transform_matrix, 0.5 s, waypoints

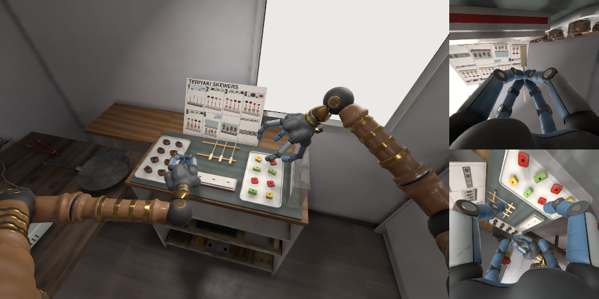R 719 -110 191, 9 54 -84, -95 29 9, 112, tips 0 -66 179, 66 0 179, 0 66 178, -66 0 178. L 672 246 120, 95 22 -23, -32 71 -63, 8, tips 0 14 179, 13 -1 179, 0 -13 179, -14 1 179. Base. Head 7 45. Camera 118 10 759, 70 9 -71, 12 -99 0
right matrix: -0.288 -0.954 0.087 0.719 -0.793 0.289 0.536 -0.110 -0.536 0.085 -0.840 0.191; gripper: 0.112; thumb: 0.000 -0.066 0.179; index: 0.066 0.000 0.179; middle: 0.000 0.066 0.178; ring: -0.066 0.000 0.178
left matrix: -0.022 -0.316 0.948 0.672 -0.666 0.712 0.222 0.246 -0.745 -0.627 -0.226 0.120; gripper: 0.008; thumb: 0.000 0.014 0.179; index: 0.013 -0.001 0.179; middle: 0.000 -0.013 0.179; ring: -0.014 0.001 0.179
base: 0.000 0.000 0.000
head: 0.121 0.779

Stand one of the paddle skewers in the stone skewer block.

right matrix: -0.288 -0.954 0.087 0.719 -0.793 0.289 0.537 -0.111 -0.537 0.086 -0.839 0.191; gripper: 0.111; thumb: 0.000 -0.065 0.179; index: 0.066 0.000 0.178
left matrix: -0.027 -0.320 0.947 0.672 -0.667 0.712 0.221 0.246 -0.745 -0.625 -0.233 0.110; gripper: 0.004; thumb: 0.000 0.013 0.178; index: 0.011 0.000 0.178; middle: 0.000 -0.011 0.178; ring: -0.012 -0.001 0.177
base: 0.000 0.000 0.001
head: 0.128 0.785
